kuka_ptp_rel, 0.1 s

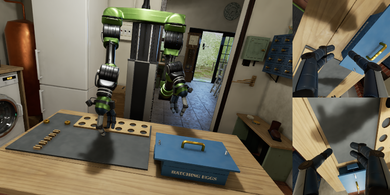R joints -19 37 76 -9 -78 -153, 689 -4 134, -7 13 -99, -99 11 8, 44, tips 0 -31 145, 12 30 147, -12 29 146. L joints 5 0 137 -21 -92 -161, 468 304 177, 12 8 -99, 82 55 14, 34, tips 0 26 145, 12 -25 147, -12 -25 146. Torso joints 599. Base. Camera 1280 209 501, -94 -10 -32, -14 98 12

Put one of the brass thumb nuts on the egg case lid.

R: GRIP(43.9)
L: PTP_REL {A1 0.08, A2 -0.02, A3 0.01, A4 0.08, A5 0.03, A6 -0.03}
L: GRIP(34.0)
SET_base({forward -0.2, left -27.3, turn_left -1.82})
